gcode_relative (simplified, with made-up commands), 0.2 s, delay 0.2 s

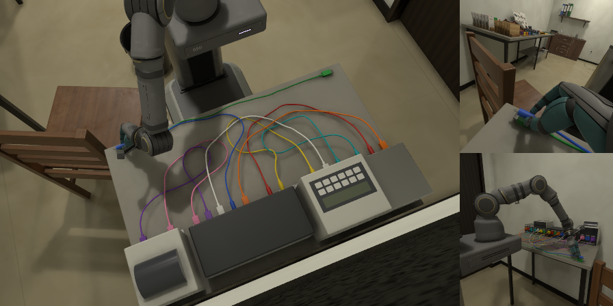R 356 -350 31, 1 -53 -85, -100 -1 0, 2, tips 13 30 104, 13 50 105, 5 37 57. Base. Camera 845 -157 974, -34 9 -94, 37 93 -5

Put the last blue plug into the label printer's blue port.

G91 G1 X-0.3 Y-0.1 Z0.6 A0.0 B-0.1 C0.6 S0.2
